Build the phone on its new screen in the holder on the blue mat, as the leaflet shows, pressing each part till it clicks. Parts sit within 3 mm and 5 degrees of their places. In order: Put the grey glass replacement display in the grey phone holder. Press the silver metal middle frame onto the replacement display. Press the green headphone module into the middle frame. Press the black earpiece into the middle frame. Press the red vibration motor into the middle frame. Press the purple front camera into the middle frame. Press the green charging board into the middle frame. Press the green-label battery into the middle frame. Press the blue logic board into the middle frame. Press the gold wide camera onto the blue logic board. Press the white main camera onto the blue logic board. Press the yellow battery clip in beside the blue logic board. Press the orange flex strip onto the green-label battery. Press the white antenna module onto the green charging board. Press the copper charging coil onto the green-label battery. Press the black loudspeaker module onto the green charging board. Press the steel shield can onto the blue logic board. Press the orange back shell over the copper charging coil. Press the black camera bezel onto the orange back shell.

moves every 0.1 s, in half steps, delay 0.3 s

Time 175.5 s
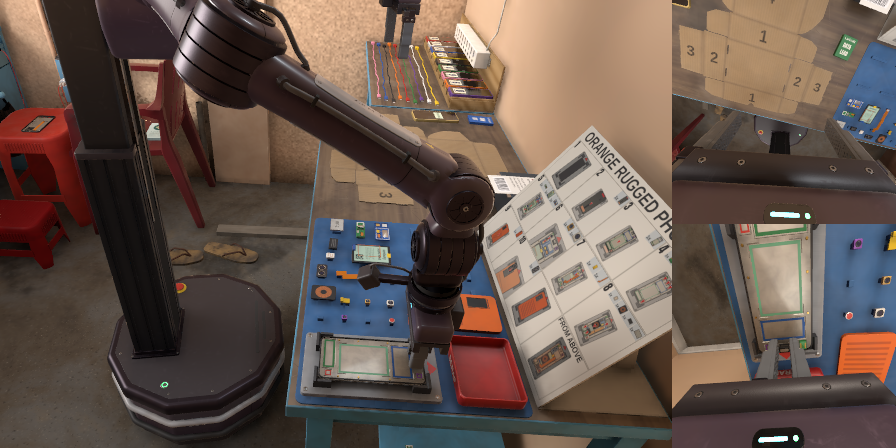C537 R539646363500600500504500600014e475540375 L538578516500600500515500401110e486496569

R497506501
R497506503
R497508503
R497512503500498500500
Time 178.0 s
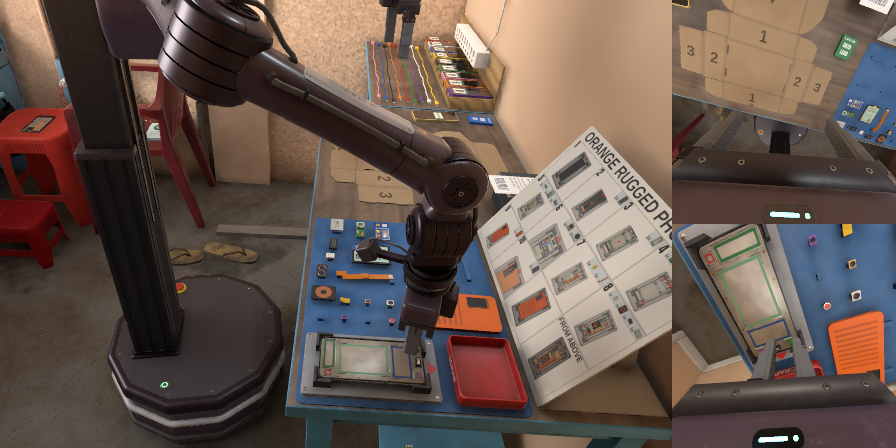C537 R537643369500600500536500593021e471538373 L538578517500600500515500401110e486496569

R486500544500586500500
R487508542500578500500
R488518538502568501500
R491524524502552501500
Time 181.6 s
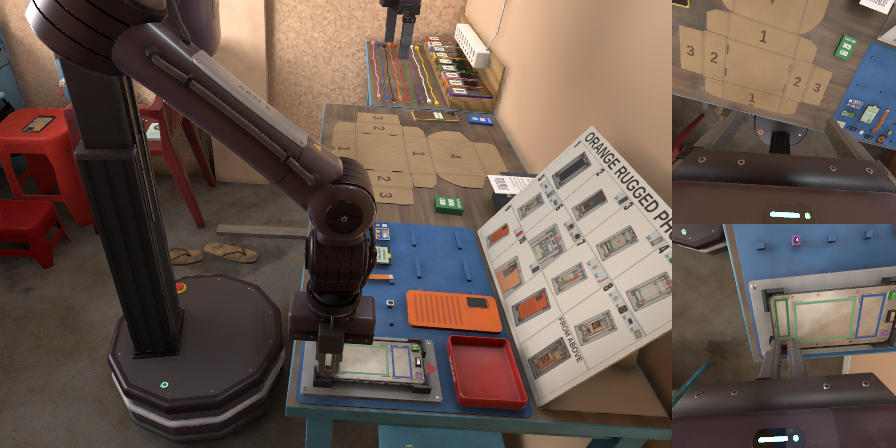C537 R506646358500600500600500496008e448529365 L538578516500600500515500401110e486496569

R497504501500500500505
hold
hold
hold
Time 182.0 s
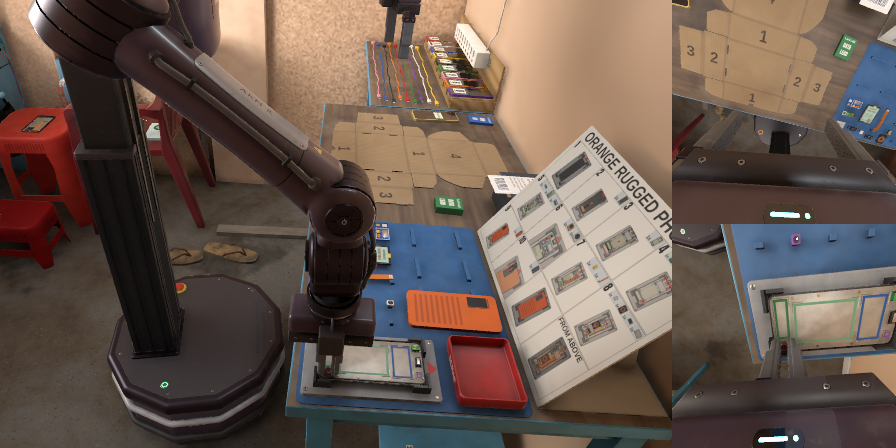C537 R506648358500600500600500496008e449530365 L538578516500600500515500401110e486496569

hold
hold
hold
R496492501
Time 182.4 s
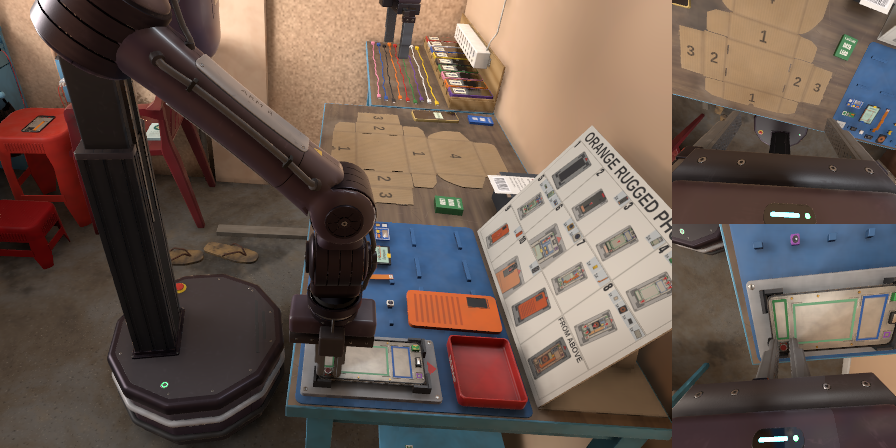C537 R506648358500600500600500496013e449530366 L538578516500600500515500401110e486496569

R496486501500500500487
hold
hold
hold
hold
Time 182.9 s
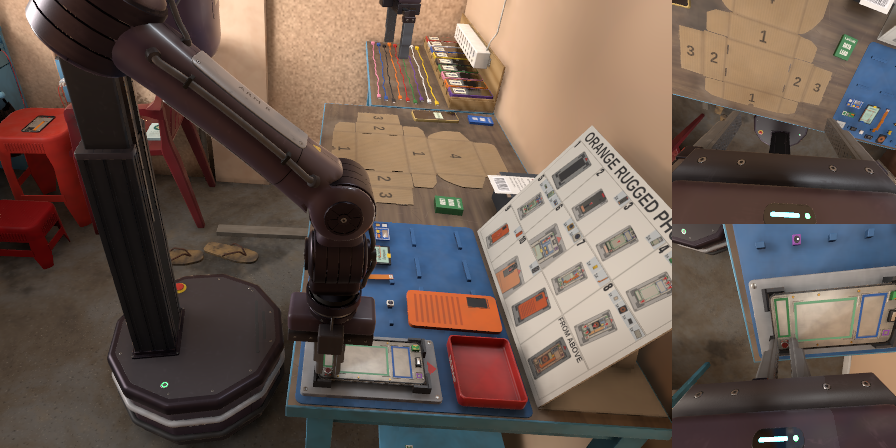C537 R506646358500600500600500496013e448529365 L538578516500600500515500401110e486496569

hold
hold
R497502501
R498508499
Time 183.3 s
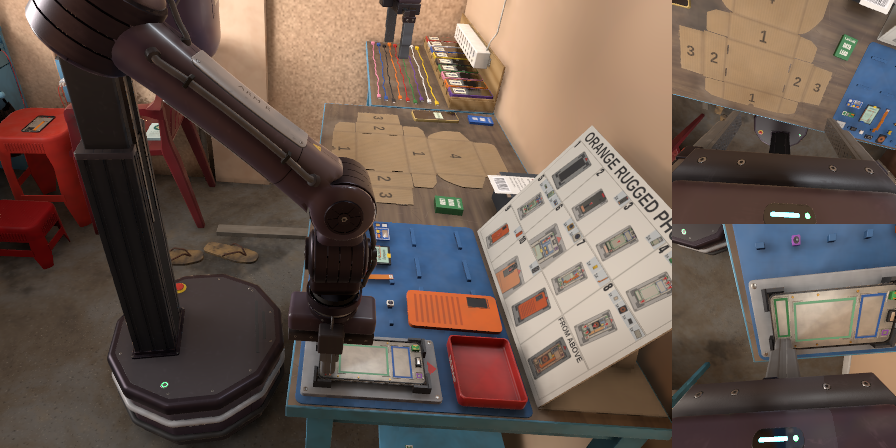C537 R506646358500600500600500496000e448529365 L538578516500600500515500401110e486496569

R499512502
R497512501
hold
hold
hold
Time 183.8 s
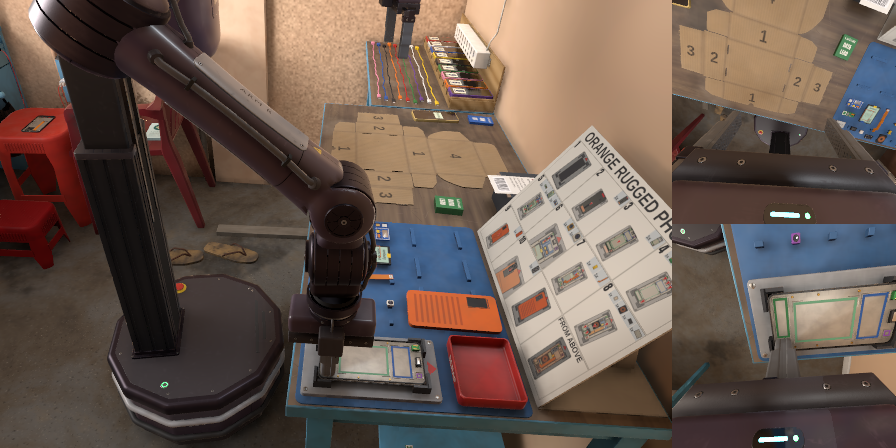C537 R506647358500600500600500496000e449530366 L538578517500600500515500401110e486496569

R497494501
R498478506500504500520
R503470522500526500500
R504474542500550500500
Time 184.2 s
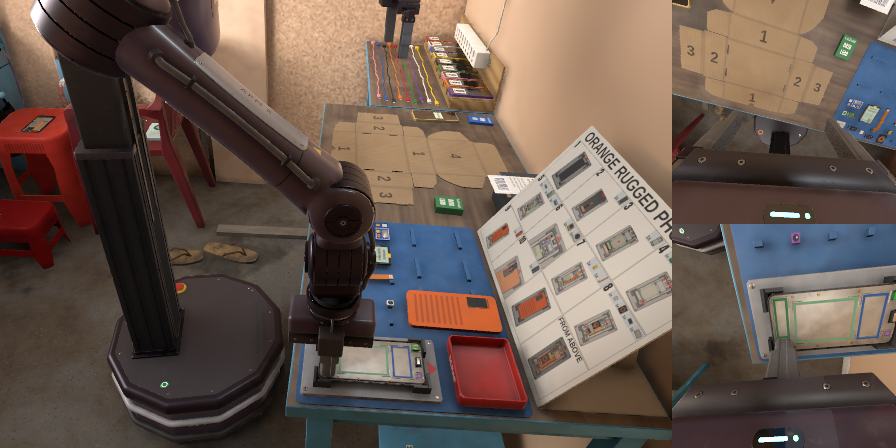C537 R506648358500600500600500496000e449530366 L538578517500600500515500401110e486496568

R506484553500566500500
R508494556500574500500
R509500557500582500500
R512500555500588500500
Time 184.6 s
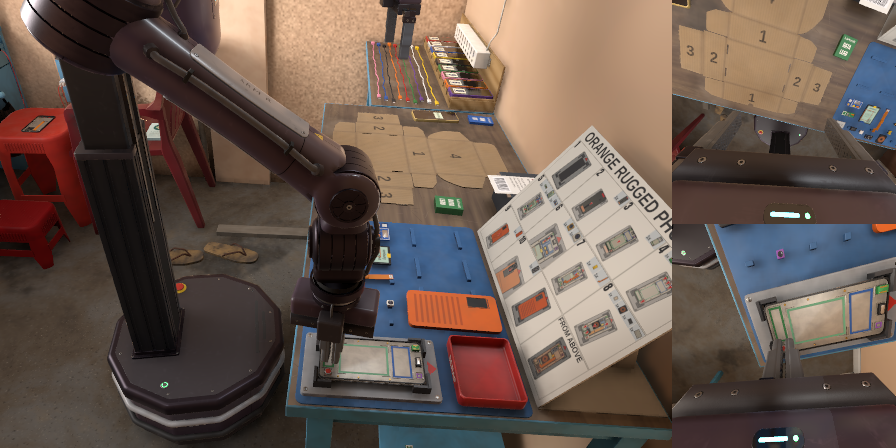C537 R507643362500600500597500476010e447528365 L538578516500600500515500401110e486496569

R509498557500588500500
R508500556500586500500
R507508551500578500500
R507518545500568500500
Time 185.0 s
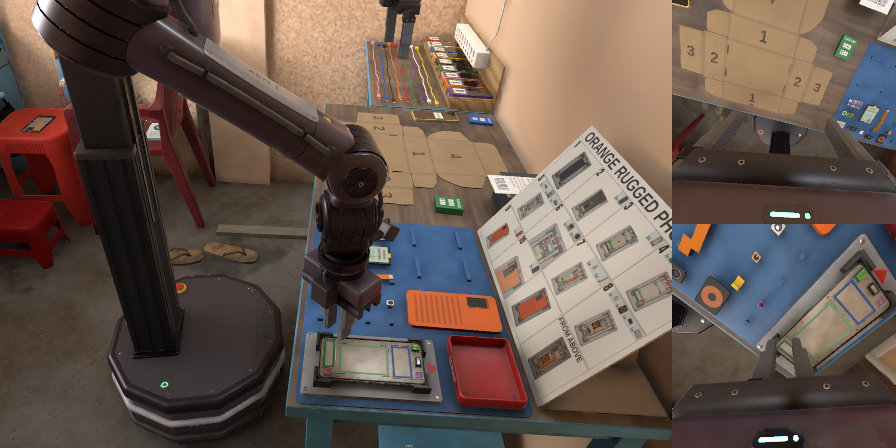C537 R510643374500600500566500424020e450530366 L538578516500600500515500401110e486496569

R504526529500550500500
R500526511500534500500
R497514501500518500500
hold
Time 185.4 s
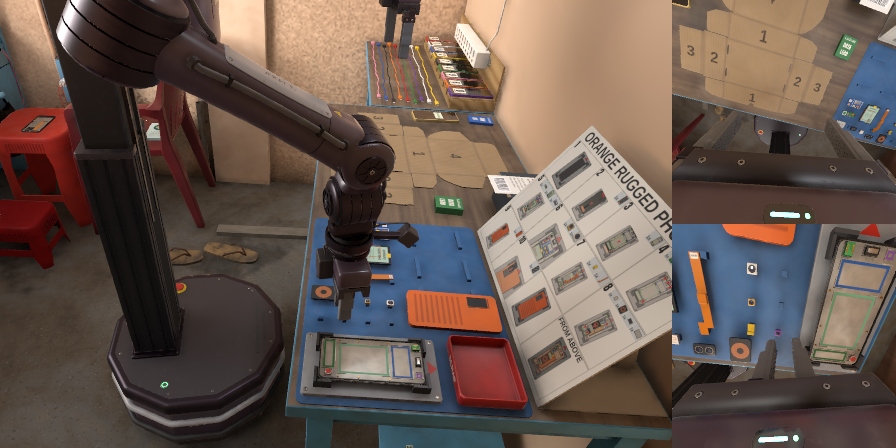C537 R512645385500600500512500401020e454533366 L538578517500600500515500401110e486496569

hold
hold
R499504502
R499512502
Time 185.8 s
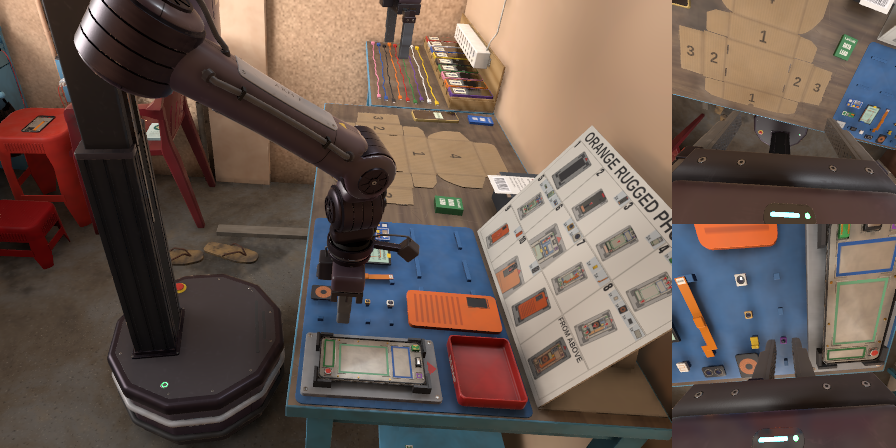C537 R512649387500600500496500400020e456534367 L538578516500600500515500401110e486496569

R497510501500498500500
R496504501500498500487
hold
R497498501
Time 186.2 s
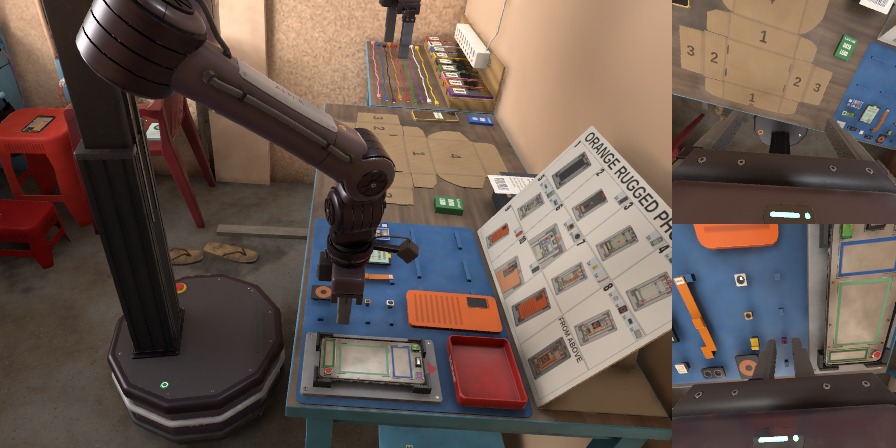C537 R512650387500600500496500400020e457535367 L538578517500600500515500401110e486496569

hold
hold
R499498502500500500497
R497496501
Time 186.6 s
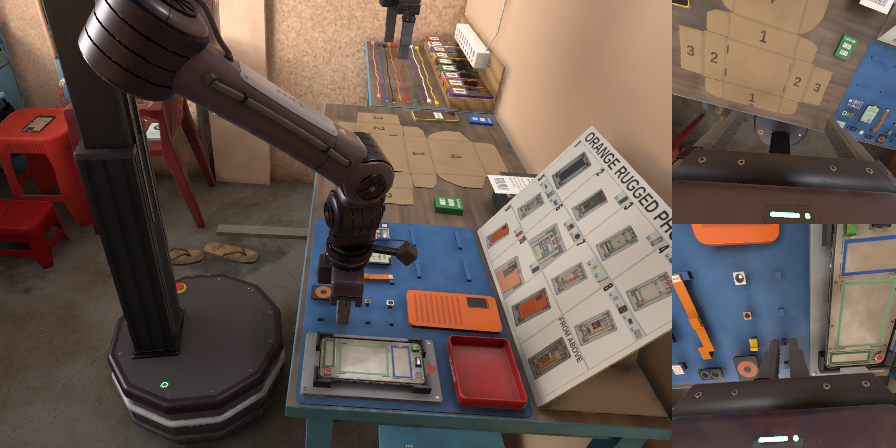C537 R512651387500600500497500400008e457535367 L538578516500600500515500401110e486496569

R497486501
R501474498
R511460487
R528454470
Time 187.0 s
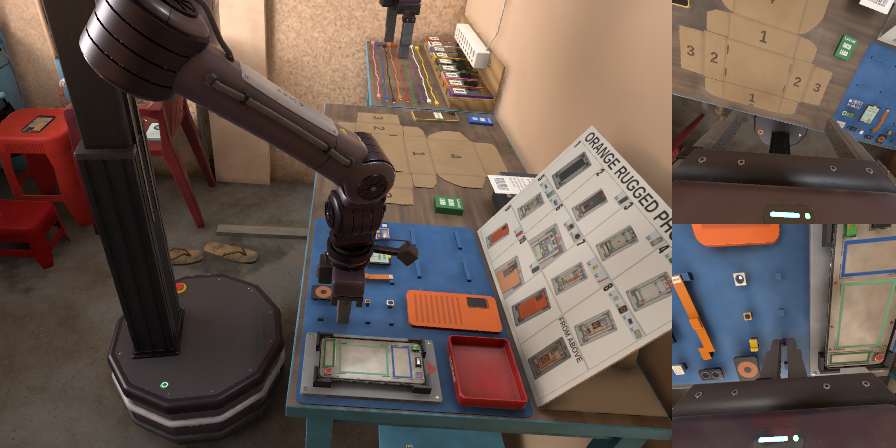C537 R512651387500600500497500400008e457535367 L538578516500600500515500401110e486496569

R553468442
R573486420
R579496416500502500500
R576498419
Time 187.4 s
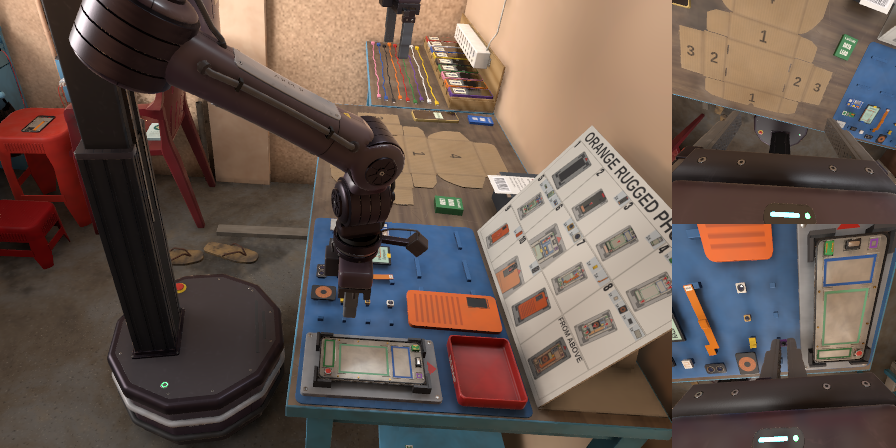C537 R515644383500600500497500400008e455533367 L538578517500600500515500401110e486496569

R560502432
R544508450
R523514472
R507518492
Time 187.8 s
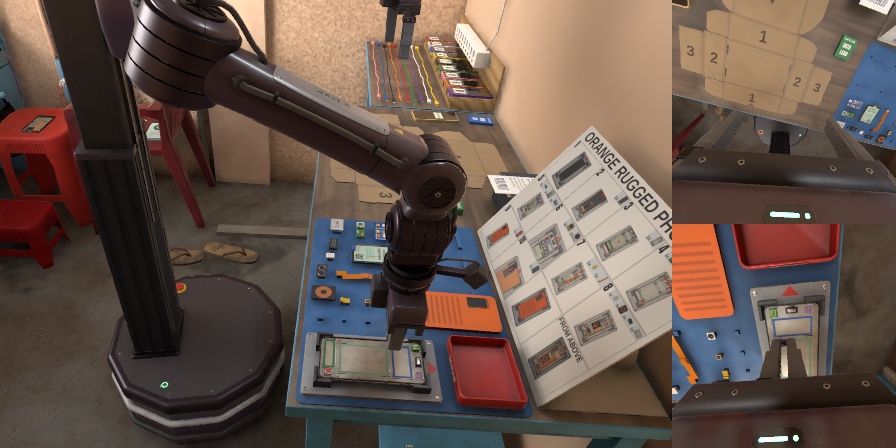C537 R532642365499600501496501400008e466539371 L539578516500600500515500401110e486496569

R498512499
hold
R497498501
hold
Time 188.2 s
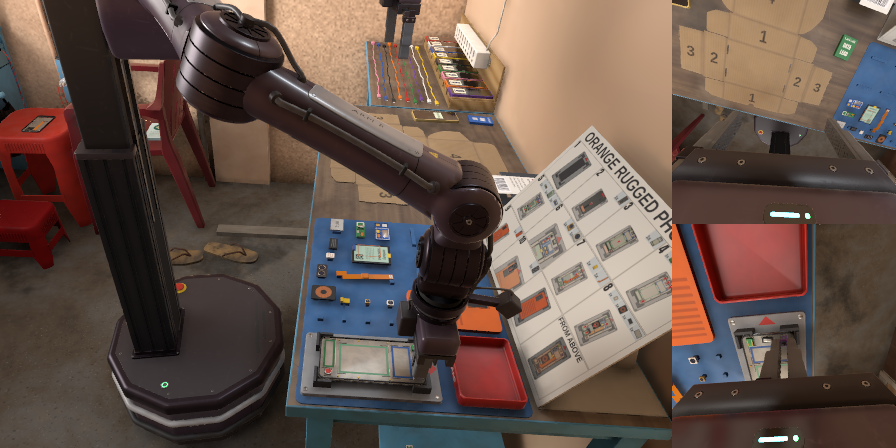C537 R539646357500600501496501400008e474544375 L538578516500600500515500401110e486496569

R497498501
R497502503
R495506502
R497506503
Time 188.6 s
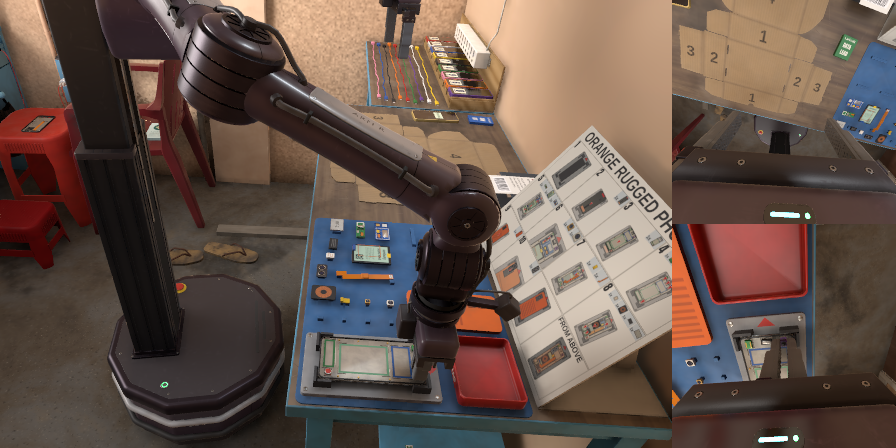C537 R539646357500600500496500400008e474544376 L538578516500600500515500401110e486496569

R497504503
R497508503
R497512503
hold
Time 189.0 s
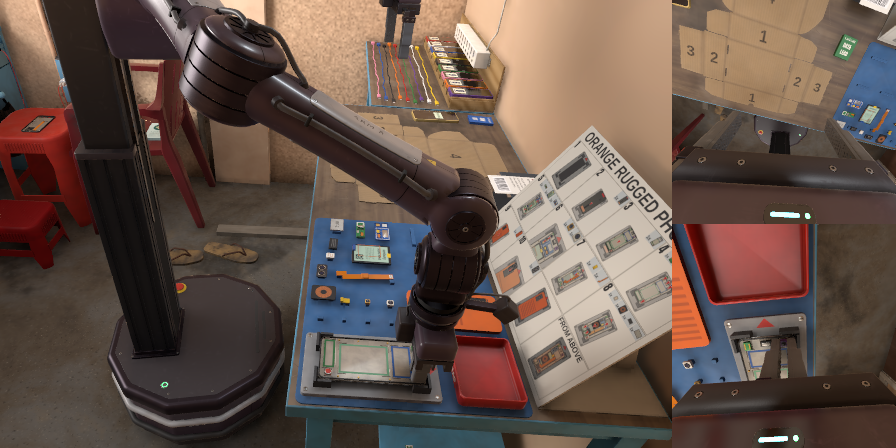C537 R539648357500600500496500400008e475545376 L538578516500600500515500401110e486496569

hold
hold
R497504501
R497500501500500500504
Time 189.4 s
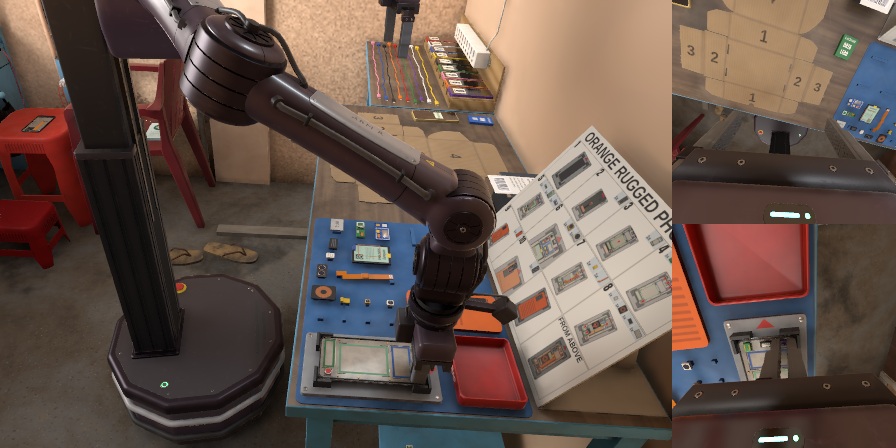C537 R539648357500600500496500400008e475546376 L538578517500600500515500401110e486496569

hold
hold
R497500501
R497498501
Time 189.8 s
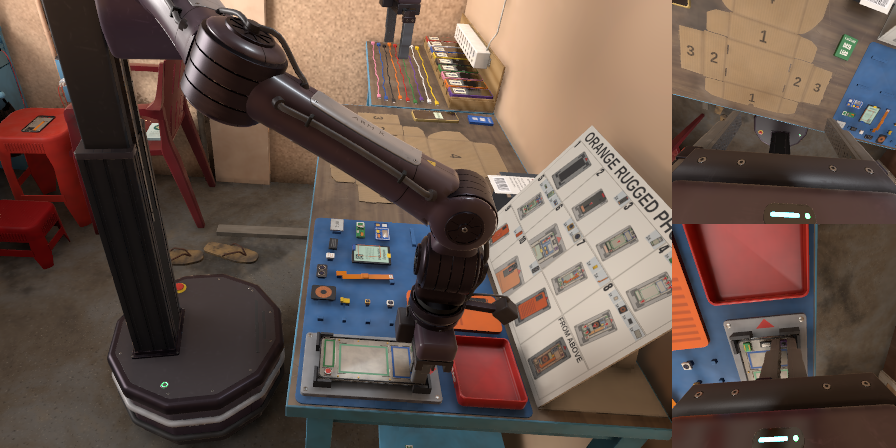C537 R539648357500600500496500400008e475545376 L538578516500600500515500401110e486496568

R497488501
R496476505501500498507
R493462525
R488456551500500500500
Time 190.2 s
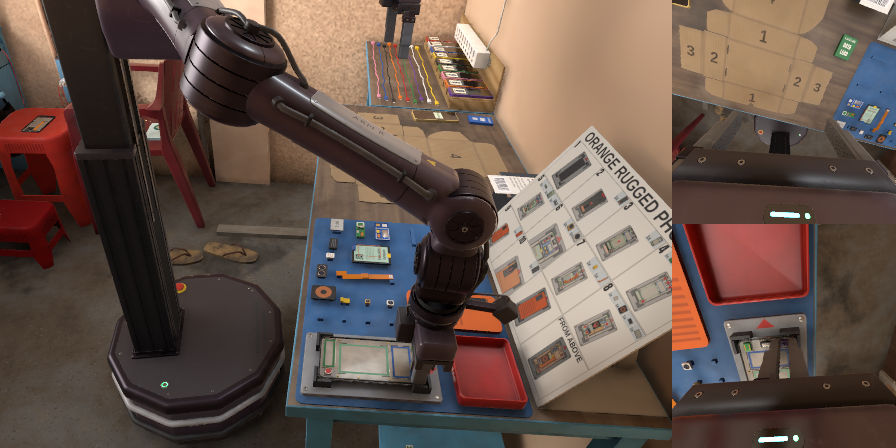C537 R539648357500600499496499400011e475545376 L538578516500600500515500401110e486496569

R482470585
R477490611e492488493
R475500623
R477498623
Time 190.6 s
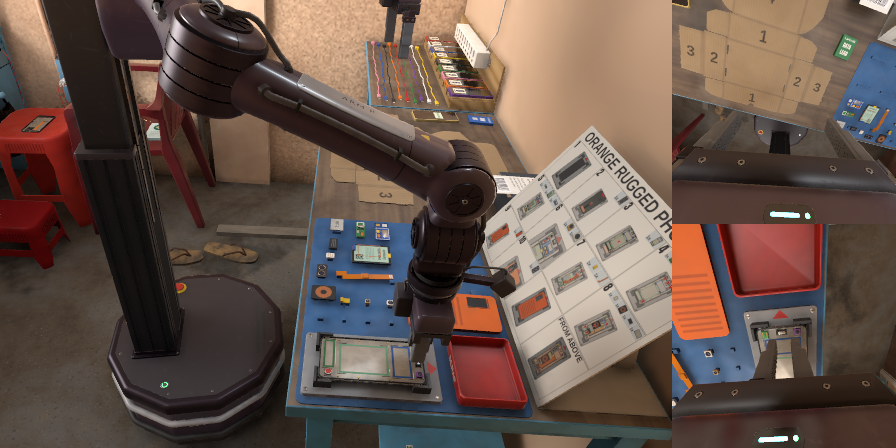C537 R538641365501600500496500400018e471542373 L538578516500600500515500401110e486496569

R474498625
R475498623
R477498623
R476498625
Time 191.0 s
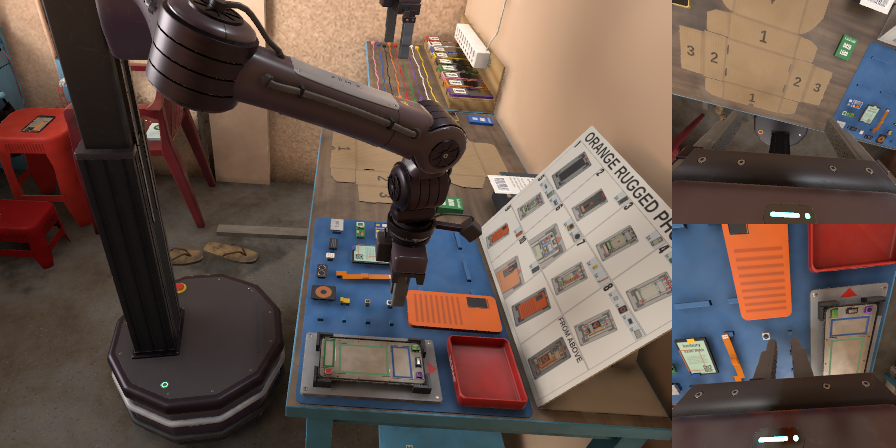C537 R533640392500600499496499400018e468540372 L538578517500600500515500401110e486496569

R474500625
R475500623e550524537
R477500617
R480502608
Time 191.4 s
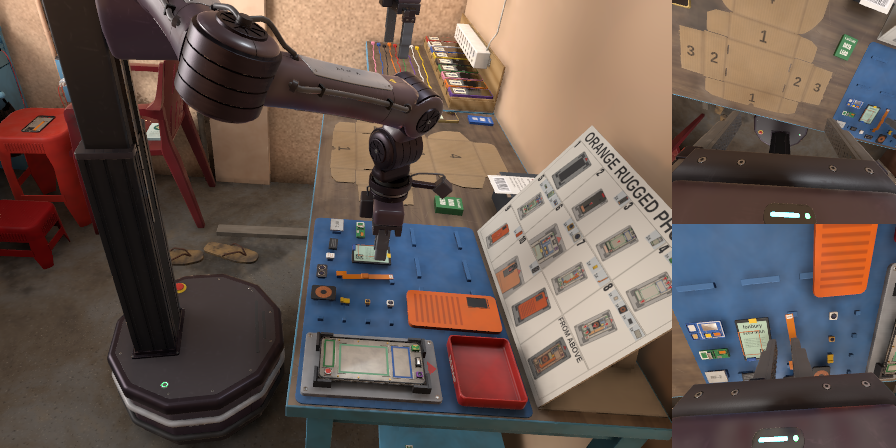C537 R528640419500600500496500400018e474544375 L538578516500600500515500401110e486496569

R483518583
R486530557
R492532529
R497526509
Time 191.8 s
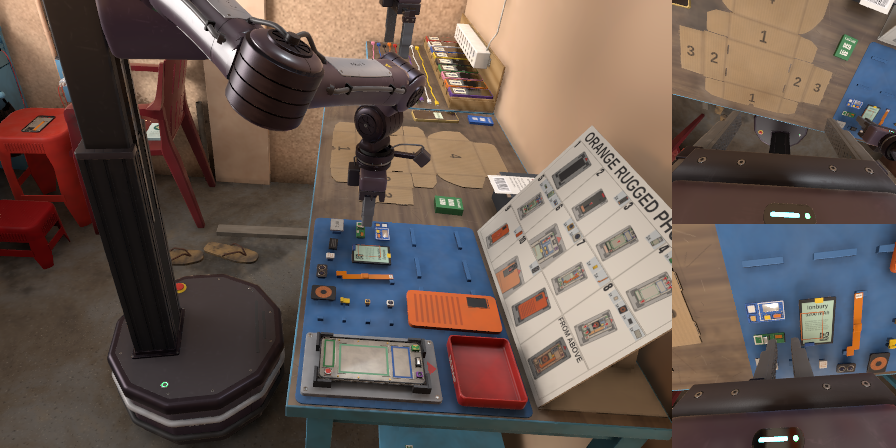C537 R524641444500600500496500400018e485550384 L538578517500600500515500401110e486496569

R497514501
hold
hold
R497506501
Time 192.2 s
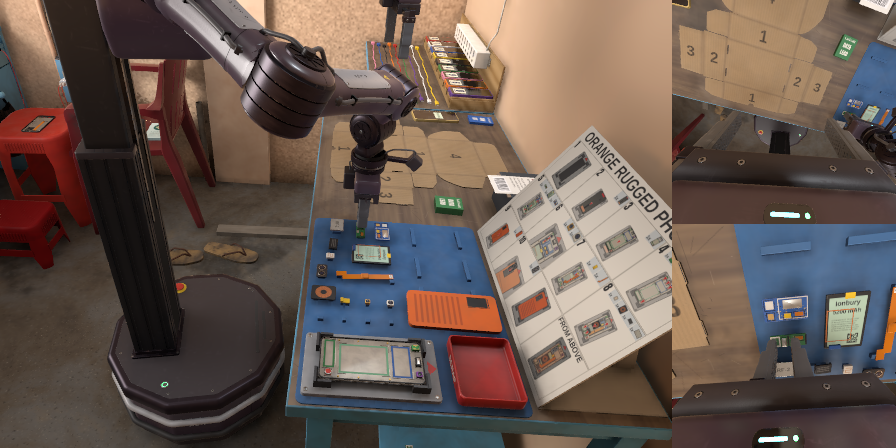C537 R523648449500600500496500400018e488555389 L538578516500600500515500401110e486496569

R497512501
R496510501
R497506501500498500482
hold
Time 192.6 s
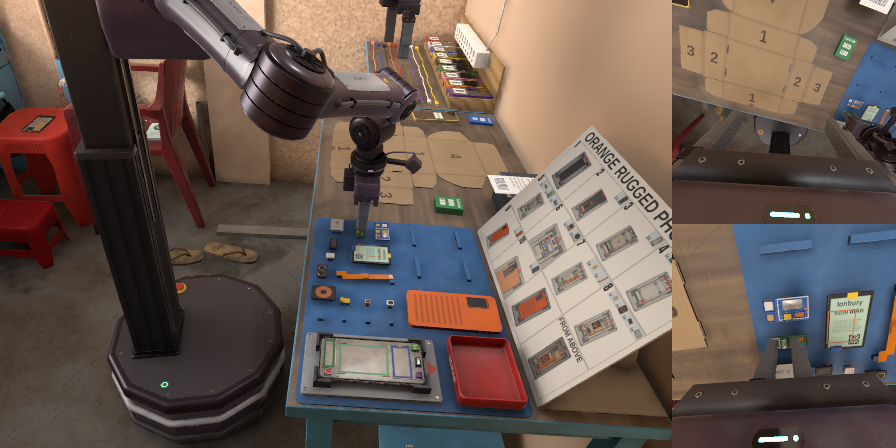C537 R523649449500600500496500400018e488555389 L538578517500600500515500401110e486496569

hold
hold
hold
hold
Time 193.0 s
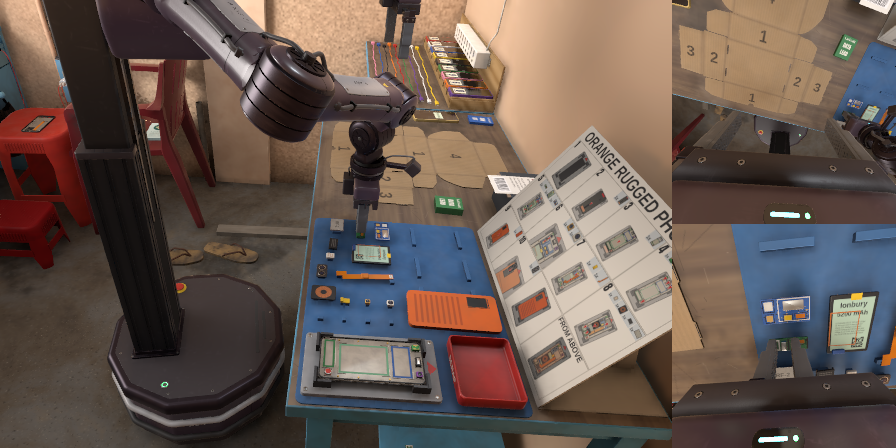C537 R523651449500600500497500400017e488556390 L538578516500600500515500401110e486496569

R498496499
R498486499
R496472499
R493456485
R490448462
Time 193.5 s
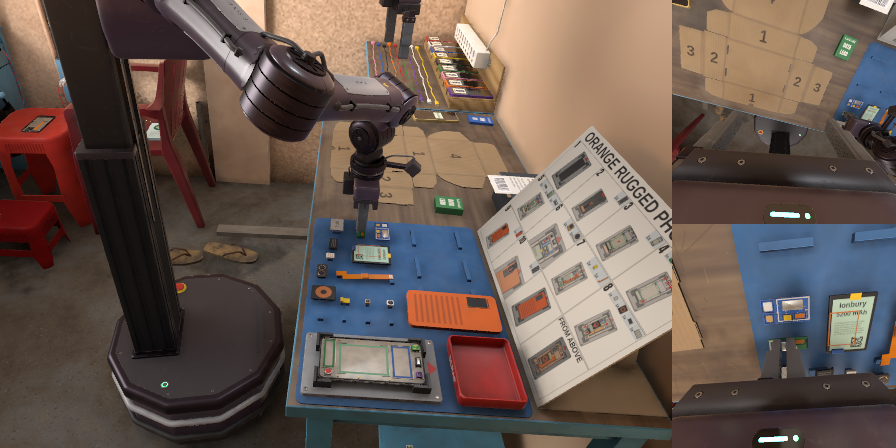C537 R523650449500600500497500400006e488556390 L538578516500600500515500401110e486496569

R483460424
R476478389
R473492375
R473498373
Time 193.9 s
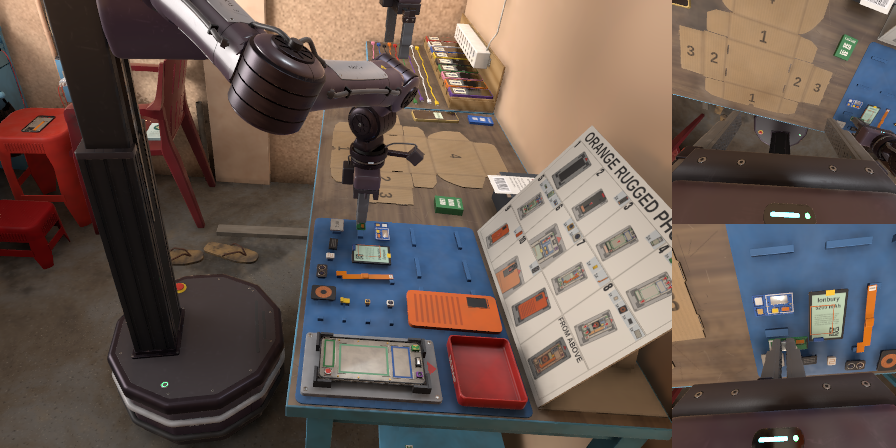C537 R522641443500600500497500400006e485552385 L538578517500600500515500401110e486496569

R473500375
R473498375
R474498376
R474498376
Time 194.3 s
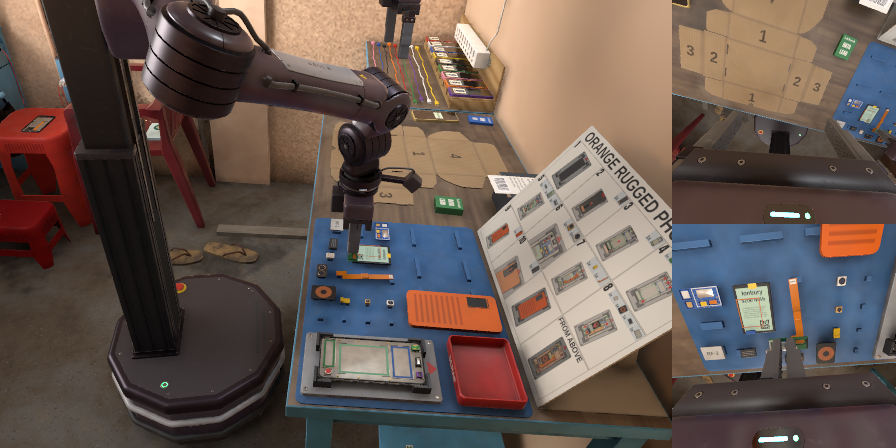C537 R516640415500600500497500400006e467541372 L538578516500600500515500401110e486496569

R474498378500502500500
R475500387
R480510408
R486518433498500499500
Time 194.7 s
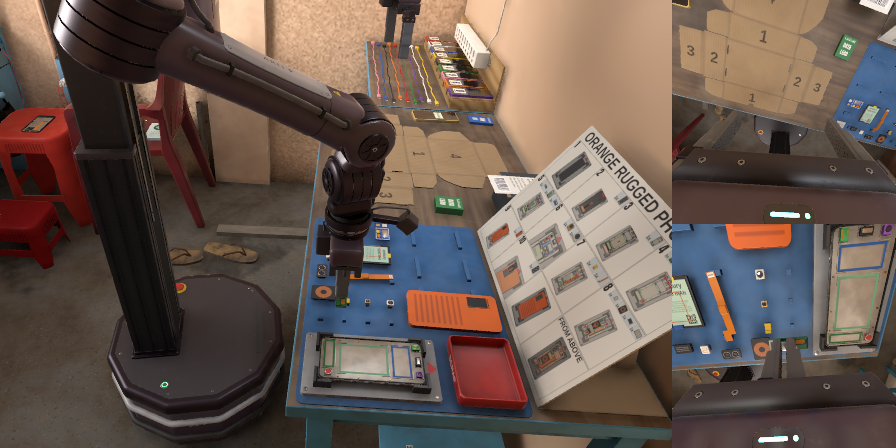C537 R510640387500600500496500400006e452531366 L538578517500600500515500401110e486496569

R491524465
R495524490
R497514501
R497502503
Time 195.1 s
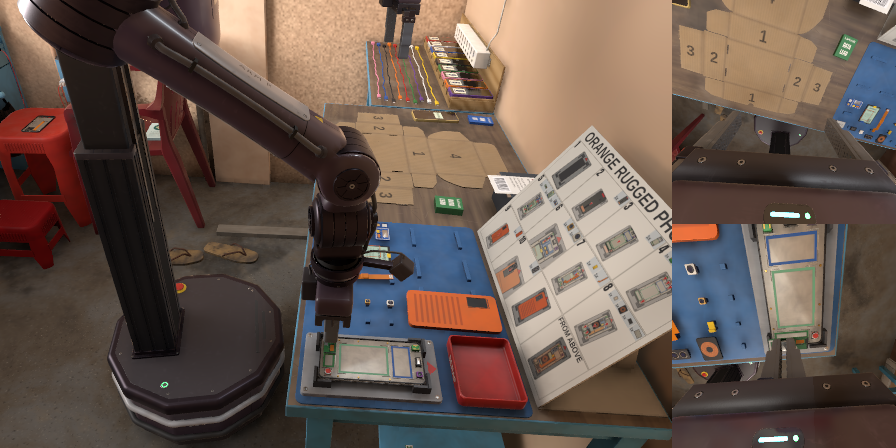C537 R507643368500600500496500400006e447527365 L538578516500600500515500401110e486496569

hold
hold
R497502501
R499506502
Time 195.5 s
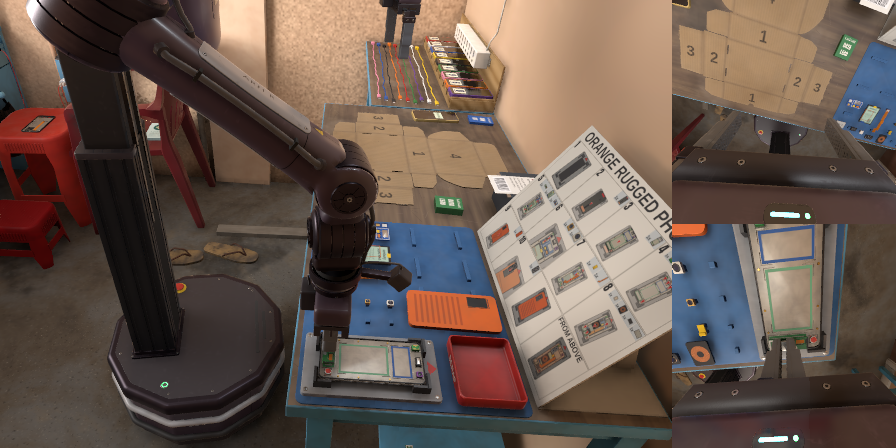C537 R506646368500600500496500400006e449528365 L538578517500600500515500401110e486496569

R499506502
R499506502
R497506501
R497508501
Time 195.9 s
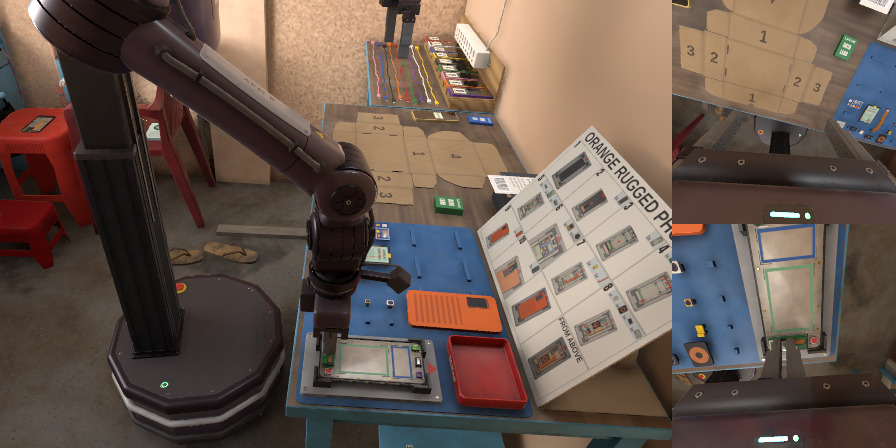C537 R507647368500600500496500400006e449528366 L538578516500600500515500401110e486496569

R497514501
R496516501
R496522501
R496526501
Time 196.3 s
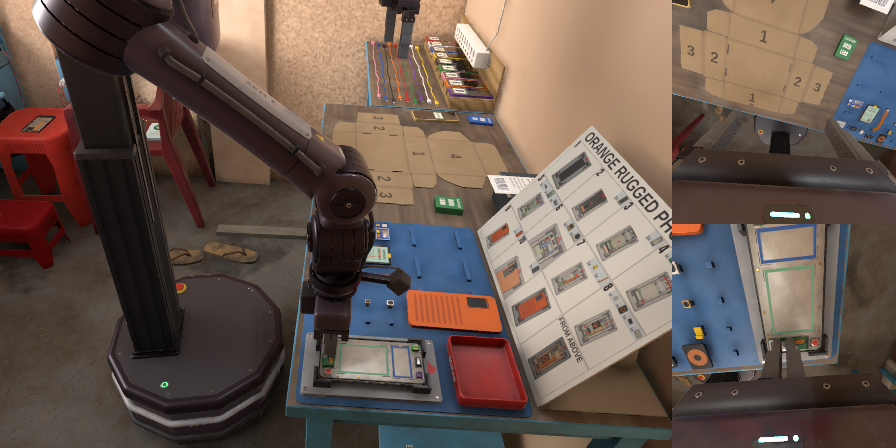C537 R507648368500600500496500400006e450529366 L538578517500600500515500401110e486496569

hold
hold
hold
R497514501
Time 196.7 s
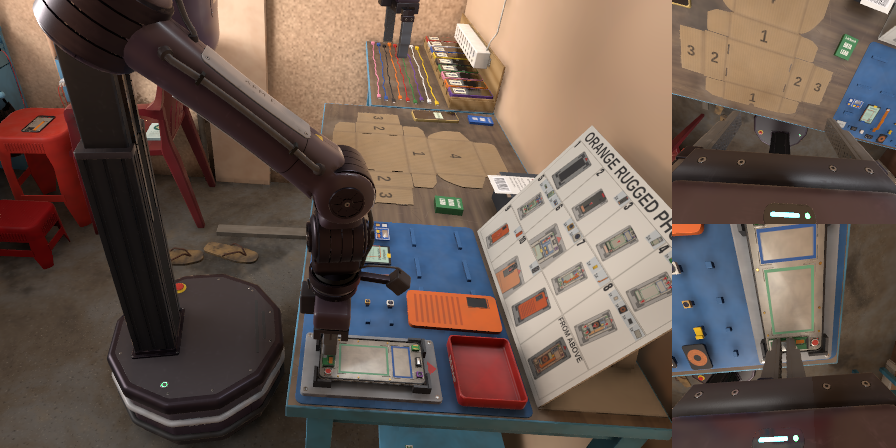C537 R507648368501600499496500400006e450529366 L538578517500600500515500401110e486496568

R497502503502498501510
R497500503502498501506
hold
hold
R496498499
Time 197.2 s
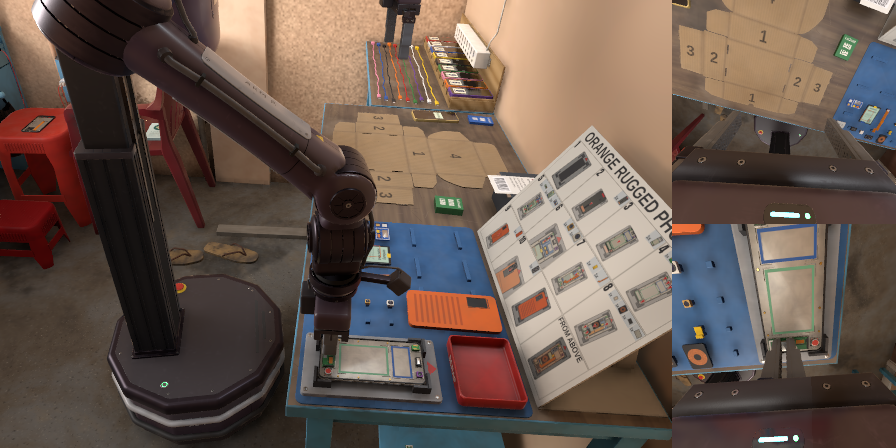C537 R507648368500600500496500400006e450529366 L539578516500600500515500401110e486497568

R497488503500500500500
R498476506500500500540
R504470525500500500540
R513470552500500500540
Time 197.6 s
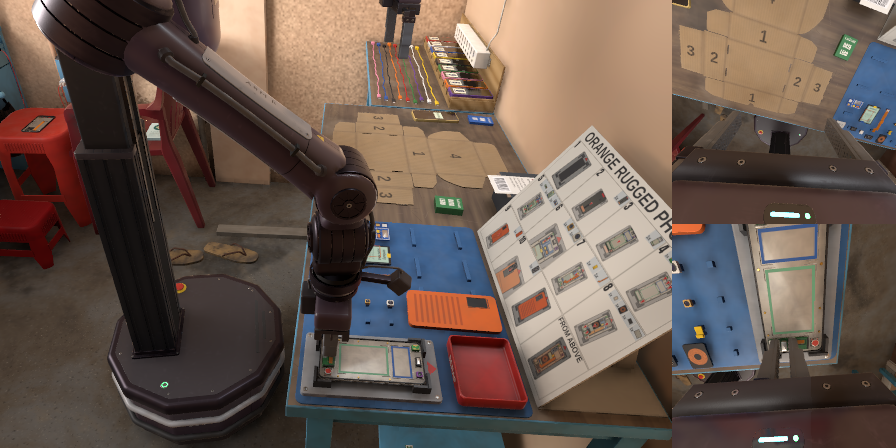C537 R507647368500600500497500400012e450529366 L538578516500600500515500401110e486496569

R526480582500500500540
R535494604500500500536
R537500615
R537498615
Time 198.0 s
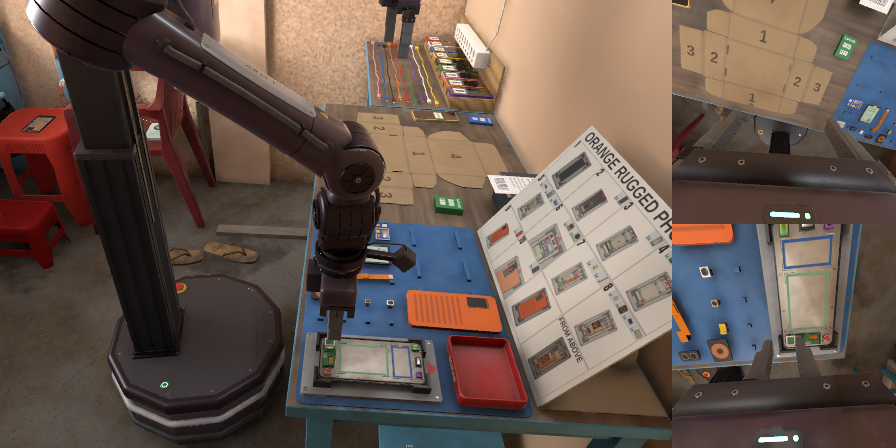C537 R509642375500600500496500400036e449528365 L538578516500600500515500401110e486496569

R535498617e570542525
R533498614e576536531
R535498608e574540537
R530504600e570540542
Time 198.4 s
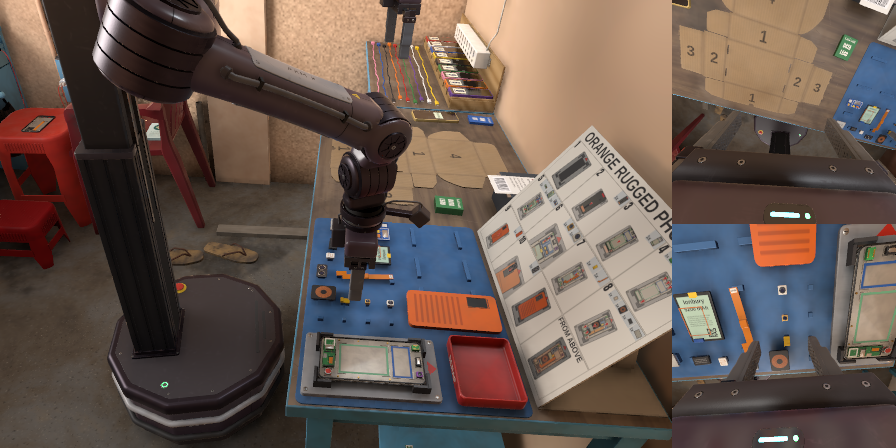C537 R518641401500600500496500400065e459536368 L539578516500600500515500401110e486496569

R521518578e556536539
R516530550
R504532525
R499524508
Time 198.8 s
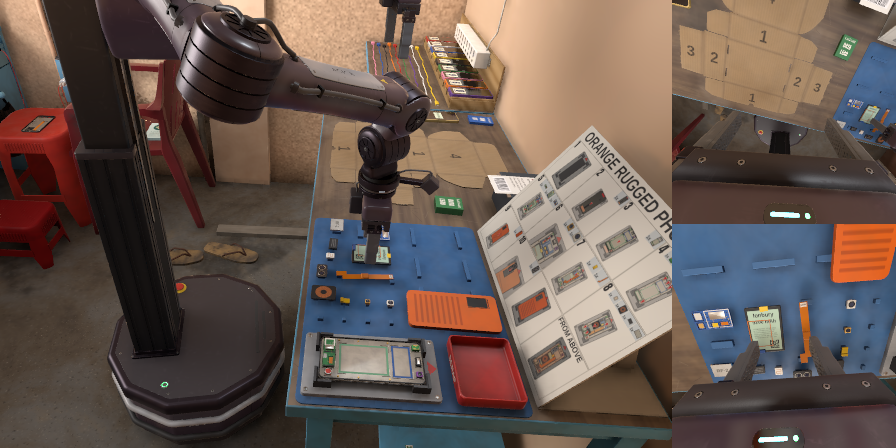C537 R526642423500600500497500400065e474544375 L538578517500600500515500401110e486496569

R497512501
hold
hold
R497506503
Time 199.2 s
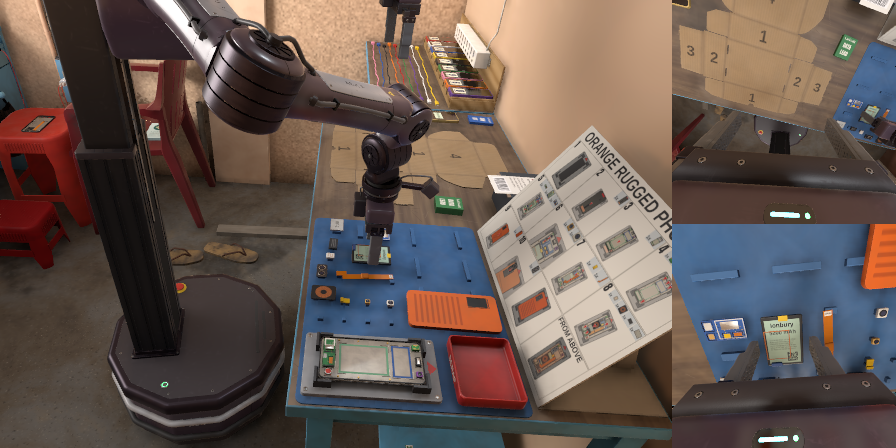C537 R527649428500600500496500400065e479549380 L538578516500600500515500401110e486496569

R497512503
R497510501
R498504499498502499460
R497500501498502499460
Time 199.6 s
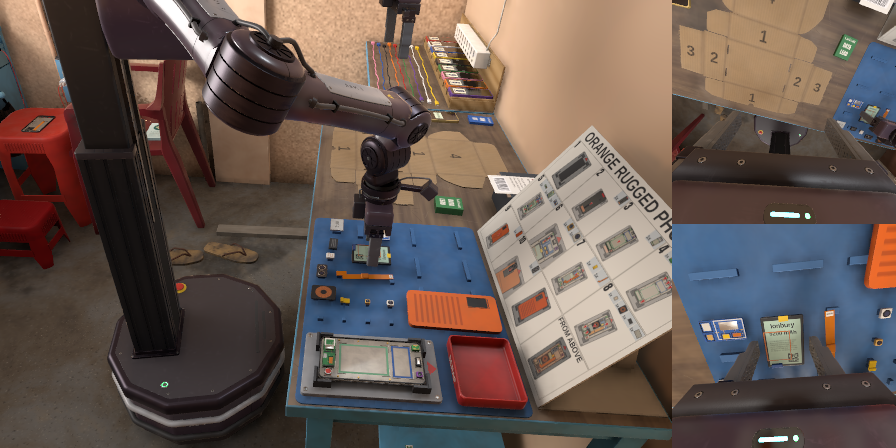C537 R527650428500600500497500400065e479550380 L538578517500600500515500401110e486496569

R497498501500500500460
hold
R499498502500500500460
R499498502500500500490
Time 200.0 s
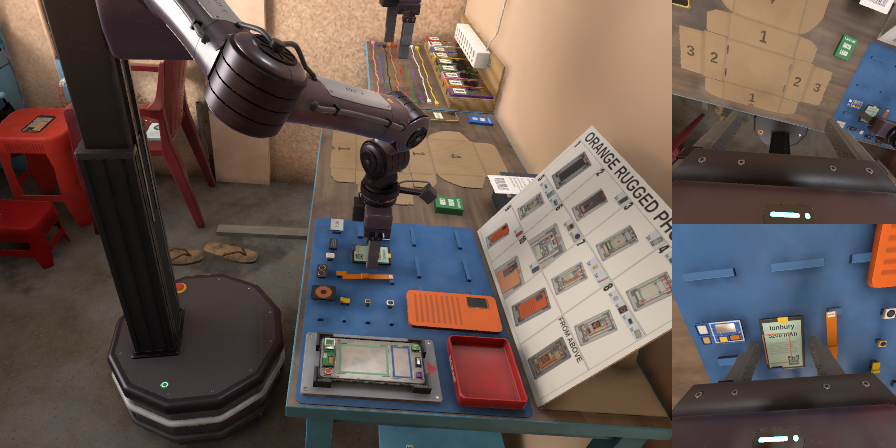C537 R527651428500600500496500400065e480550381 L538578516500600500515500401110e486496569

R499496502500500500490
R497486501500500500490
R496472499
R495458483
R492450463
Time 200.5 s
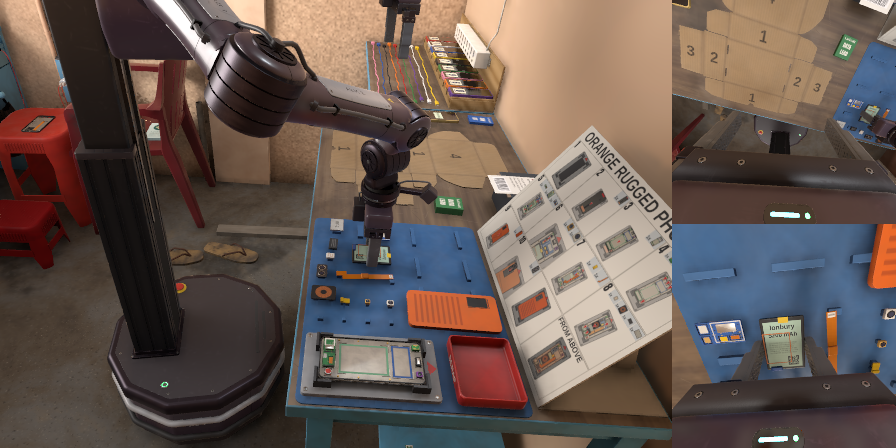C537 R527651428500600500496500400053e480550381 L538578516500600500515500401110e486496569

R490462428
R487480395
R484494379
R484498378
